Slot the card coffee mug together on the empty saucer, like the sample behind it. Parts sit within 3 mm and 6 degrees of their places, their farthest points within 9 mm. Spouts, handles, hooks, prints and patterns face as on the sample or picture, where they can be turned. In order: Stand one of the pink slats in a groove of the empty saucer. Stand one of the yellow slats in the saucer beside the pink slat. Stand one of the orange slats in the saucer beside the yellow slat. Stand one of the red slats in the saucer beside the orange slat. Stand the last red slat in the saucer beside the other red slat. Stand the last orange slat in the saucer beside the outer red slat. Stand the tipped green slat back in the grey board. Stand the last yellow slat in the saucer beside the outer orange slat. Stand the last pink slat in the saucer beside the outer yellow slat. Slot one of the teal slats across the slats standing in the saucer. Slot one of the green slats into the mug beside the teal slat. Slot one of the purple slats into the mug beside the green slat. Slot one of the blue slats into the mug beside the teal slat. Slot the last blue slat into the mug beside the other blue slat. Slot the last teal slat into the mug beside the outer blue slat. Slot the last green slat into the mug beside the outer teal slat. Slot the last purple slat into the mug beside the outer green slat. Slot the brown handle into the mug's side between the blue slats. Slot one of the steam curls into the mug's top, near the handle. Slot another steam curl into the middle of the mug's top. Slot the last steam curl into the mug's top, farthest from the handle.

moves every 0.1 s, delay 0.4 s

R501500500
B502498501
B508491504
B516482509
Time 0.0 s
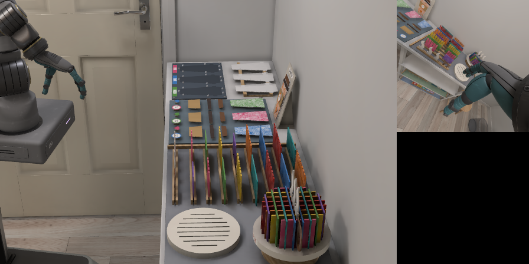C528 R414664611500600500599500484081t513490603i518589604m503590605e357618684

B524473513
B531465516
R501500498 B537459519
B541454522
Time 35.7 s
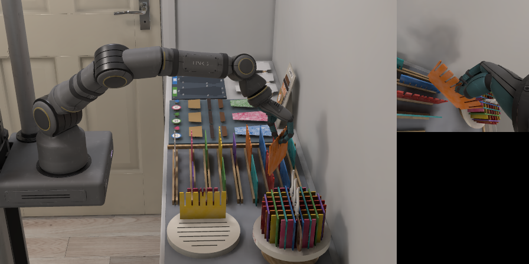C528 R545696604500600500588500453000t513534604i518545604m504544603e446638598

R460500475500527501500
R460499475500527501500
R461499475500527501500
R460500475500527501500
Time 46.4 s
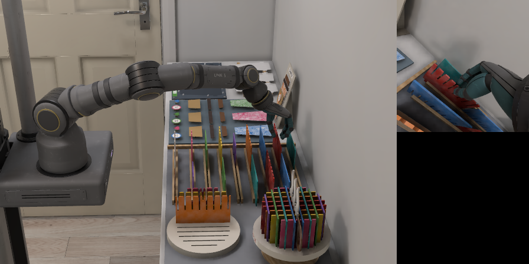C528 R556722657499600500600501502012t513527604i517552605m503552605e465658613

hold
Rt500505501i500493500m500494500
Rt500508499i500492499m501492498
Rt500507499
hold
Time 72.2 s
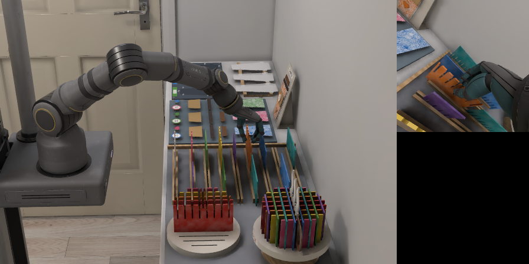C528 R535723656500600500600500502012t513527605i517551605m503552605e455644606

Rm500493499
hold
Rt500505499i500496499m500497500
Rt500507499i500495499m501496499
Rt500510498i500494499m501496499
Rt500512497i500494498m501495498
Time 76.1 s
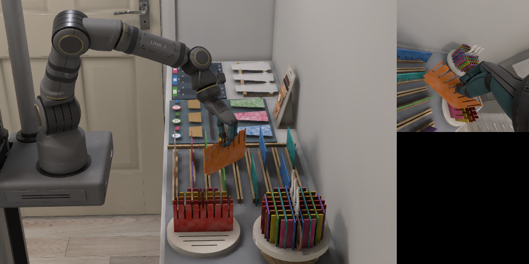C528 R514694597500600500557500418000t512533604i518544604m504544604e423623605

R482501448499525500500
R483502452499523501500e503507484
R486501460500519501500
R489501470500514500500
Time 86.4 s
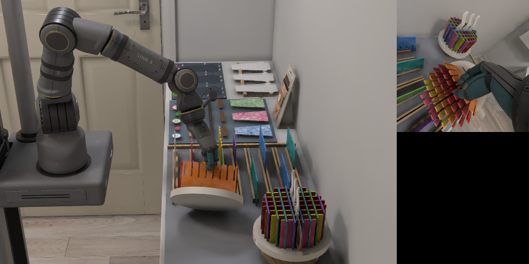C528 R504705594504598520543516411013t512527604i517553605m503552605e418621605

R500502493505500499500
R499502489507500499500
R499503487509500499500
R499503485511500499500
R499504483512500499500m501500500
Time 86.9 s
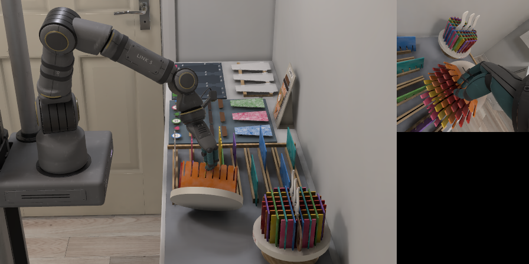C528 R504705593504598521543517411013t512527604i518552605m503552605e418621605

R498504481513500498500
R498505481513500498500
R498506480514500498500
R498506480514500498500
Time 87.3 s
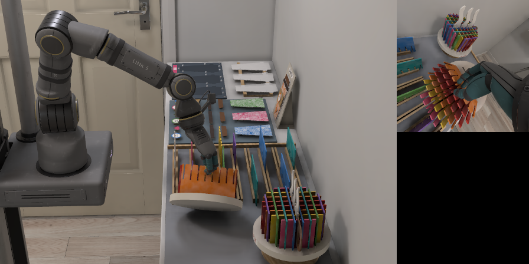C528 R504706588505594533543528414012t512527604i518552605m503551605e416622600

R498507481514500498500i499500500e491519465
R499508482514500498500i499499500m500500501
R499508483513500498500
R499509483513500499500i500499500
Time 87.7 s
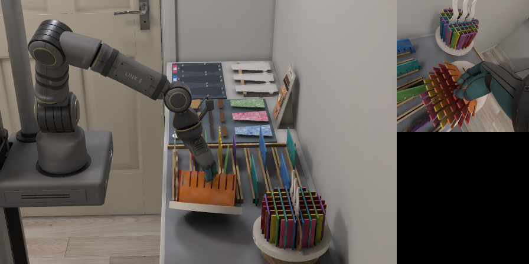C528 R503707582507588547543539419013t512527604i518553605m504552605e414626591

R499509485512500499500
R499509486511500499500
R499508489510500499500m500499499
R499507491508500499500
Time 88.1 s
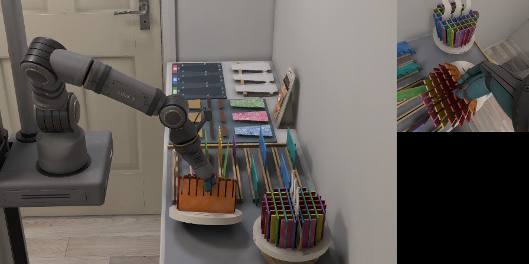C528 R502709578508581557544549425013t512527604i517552605m504552606e411632581

R499505494506500499500
hold
hold
hold
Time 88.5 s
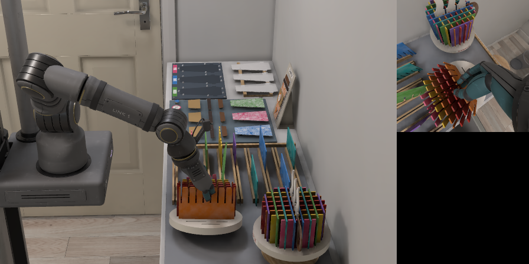C528 R502711574509574566545556430013t512527604i518552605m504553606e410638575

hold
Rm500498499
hold
hold
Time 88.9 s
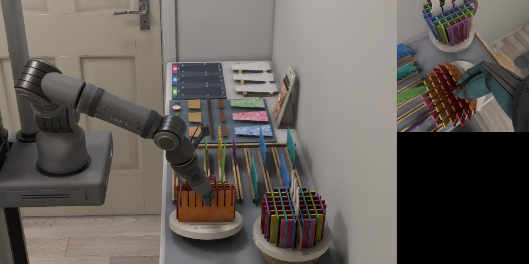C528 R502712573510572568545558432013t512527604i518552606m504553605e410640573

R501500502i500498499
Rm499498499
R501501501
R500502499502500500500m500498500
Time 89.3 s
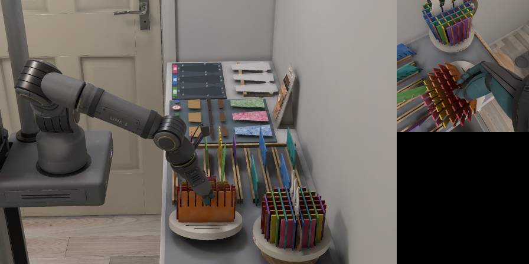C528 R502712573510572568545558432013t512527604i518552605m504552605e410640573

R500504497504500500500
R500506495507500500500
R500508493508500500500
R500509492509500500500i501499500
R500510492509500500500
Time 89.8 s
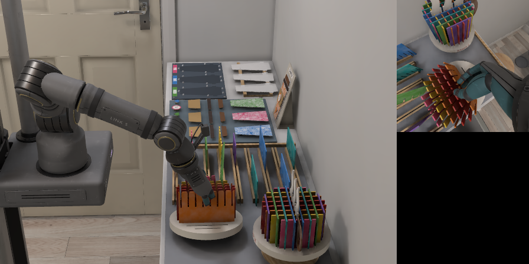C528 R502712572510572569545559433012t512527604i518552605m503552605e410641572

R500510492509500499500
R500510492509500499500
R500509493509500500500i499499501
R500508494508500500500
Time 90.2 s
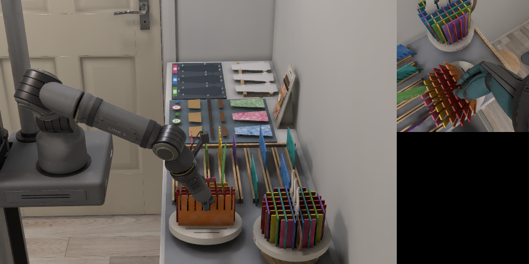C528 R502715570510564576545565439012t512527604i518551605m503552605e410646568

R500507496506500500500
R500507496505500500500m500501500
R500506496505500500500
R500505496505500500500i500501499
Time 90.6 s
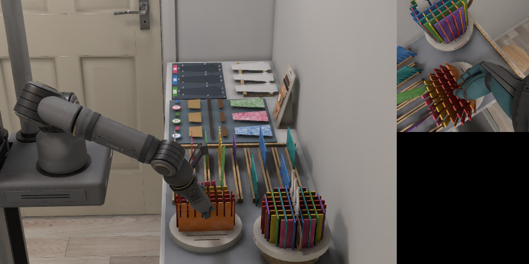C528 R501717567511557582546570445011t512527604i518551606m503551605e410652565

R500505496504500500500
R500504497503500500500
Ri500501500
R501501499
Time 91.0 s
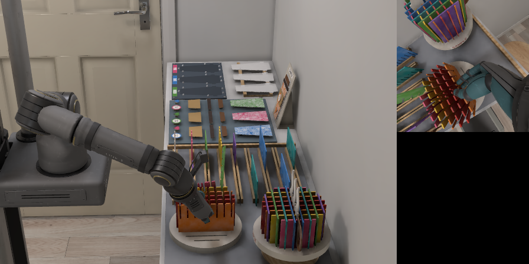C528 R501719566511552584546573449012t512527604i518551606m503551605e410655563

hold
Rt500501500
hold
hold
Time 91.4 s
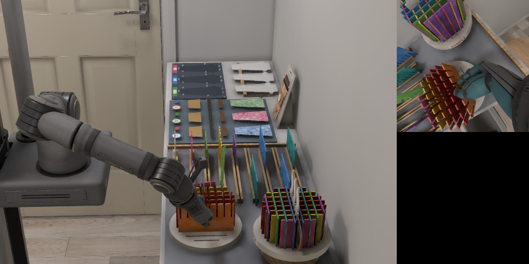C528 R501720565511550586546574451013t513526605i518551605m503552605e411657562

R500491499
R501483498e497497501
R501474498500499498500
R502471499500497496500
R505477505499494492500
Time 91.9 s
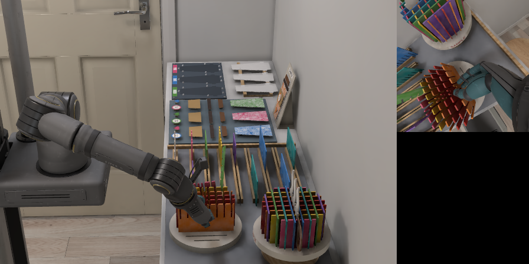C528 R501720565511550586546574451012t513527605i518552605m503552605e411657562

R508485511499491489500
R510492516498488486500
R510495519498487484500
R510497520498486483500
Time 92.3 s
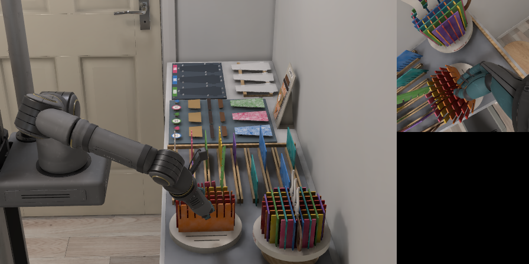C528 R502711565510550586551572453012t513527605i518552605m503552605e409655563

R510497520498487483500
R511498520498487483500
R511497519498487484500
R511497519498486484500
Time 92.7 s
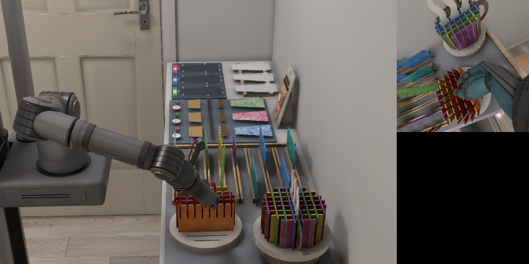C528 R505710571506550586569561460012t513527605i518552605m503552605e408658562

R511497520498486483500
R510498520498486483500
R510498520498487483500e502524494
R510498519498487484500
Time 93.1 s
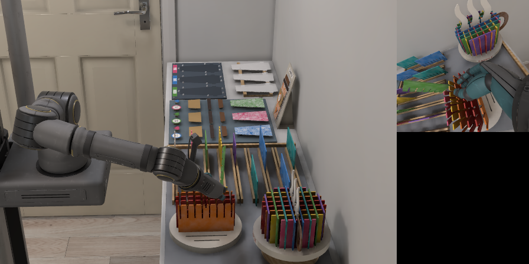C528 R508709576503551586582548469012t513527605i518552605m503552605e408663560

R511497519498487483500
R511497519498487484500
R510497519498487484500
R508498516499489487500
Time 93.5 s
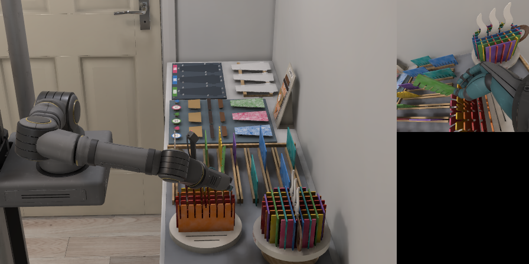C528 R511708582500553585593532481012t513527605i518552605m503552605e408669558

R506498513499492489500
R504499508499495493500
hold
hold
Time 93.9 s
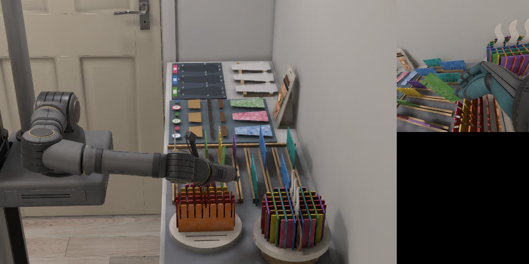C528 R514708589497555584599513495012t513527605i518552605m503552605e411676557

hold
hold
R500503505
R499506510501500500500
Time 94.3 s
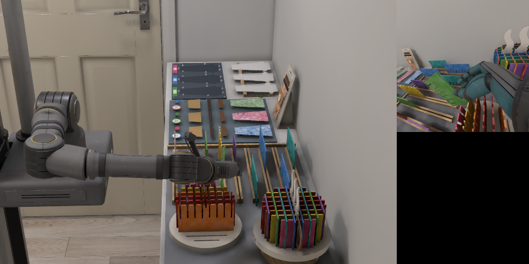C528 R514707590497556583600509498012t513527605i518552605m503552605e412678557

R499508514
R499509515
R499509514
R499509514
hold
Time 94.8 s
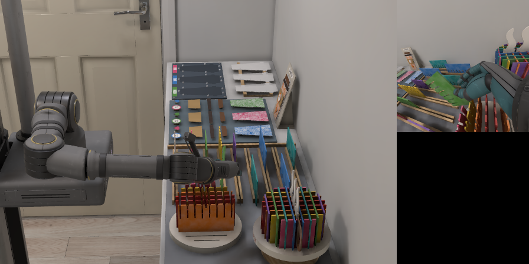C528 R514709592497555583600509498012t513527605i518552605m503552605e411678557

hold
R501501502
hold
hold
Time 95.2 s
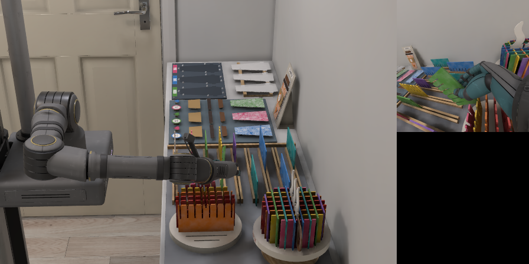C528 R514712597497555583600509498012t513527605i518552605m503552605e411679557

Rt501508499i500492499m500492499
hold
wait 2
Rt500505499i500496499m501497498
Rt500507499i500495499m501495498
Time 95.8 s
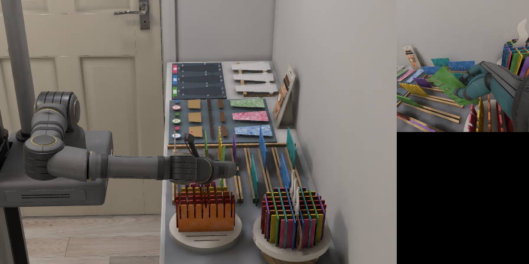C528 R514712597497555583600509498005t513530604i518548605m503548605e411679557

Rt500509498i499494498m501494497
Rt500511498i499493498m500494497
Rt500513496i499493497m500494496
Rt500514494m500493495
hold
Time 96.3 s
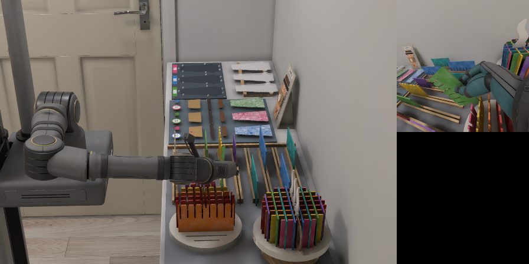C528 R514712597497555583600509498000t513532605i518544605m504544604e411679557

R500500500
Rt499502498i500500499m500499500
Rt499504498
Rt499505498i501499499m499499501
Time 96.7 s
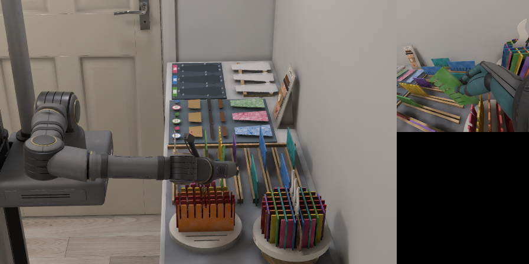C528 R514712597497555583600509498000t513533605i517544605m504544604e411679557

Rt500508497i501497498m499498500
Rt500510497i500496498m500496499
R500500499t500511497i499495499m501495498
hold
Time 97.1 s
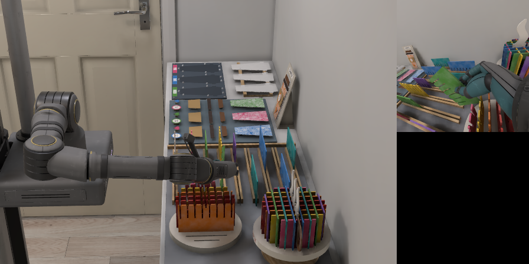C528 R514712597497555583600509498000t512533604i519545604m503545605e411679557

hold
hold
hold
R501500501499500500500
R501501503498500500500
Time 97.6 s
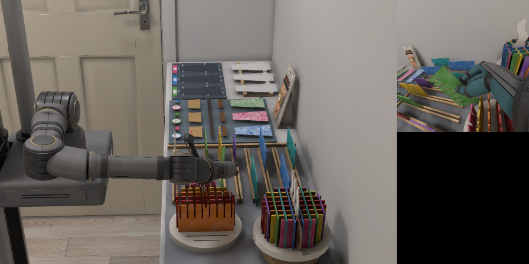C528 R514712597497555583600509498000t512534604i518545605m504545605e411679557

R500501504497500500500
R500501506496500500500
R500501507495499500500
R500501507494499500500
R500501507495499500500
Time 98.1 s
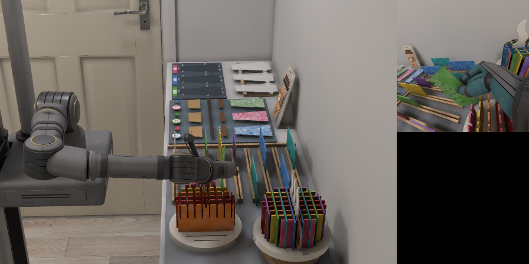C528 R514712597497557582600508498000t512534605i518545605m504545605e411678557

R500501507495500500500
R501501506
hold
hold
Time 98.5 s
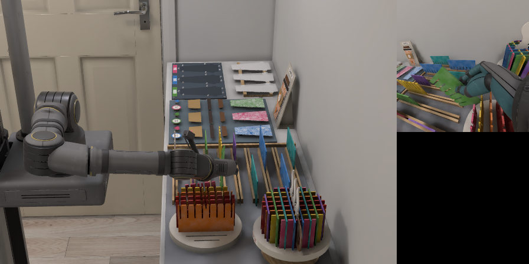C528 R514713599496561579600508498000t512533604i518545605m504545605e411675557

hold
hold
hold
hold
